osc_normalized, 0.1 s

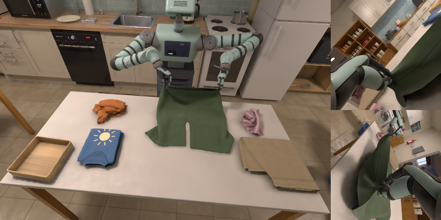R 481 -52 982, 34 0 -94, 34 93 12, 0, tips 13 33 105, 18 44 105, 5 45 105. L 481 273 984, 41 -8 -91, -89 17 -42, 0, tips 13 -39 102, 19 -47 106, 2 -44 104. Base. Camera 1355 -2 1610, -72 -4 -70, -8 100 2

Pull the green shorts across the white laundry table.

[-0.012, -0.001, -0.064, -0.007, 0.020, 0.005, 1.00, 0.000, 0.000, 0.000, 0.000, 0.000, 0.000, 0.000, 0.000, 0.000, -0.013, 0.001, -0.063, 0.007, 0.005, -0.011, 1.00, 0.000, 0.000, 0.000, 0.000, 0.000, 0.000, 0.000, 0.000, 0.000, 0.000, 0.000, 0.000]
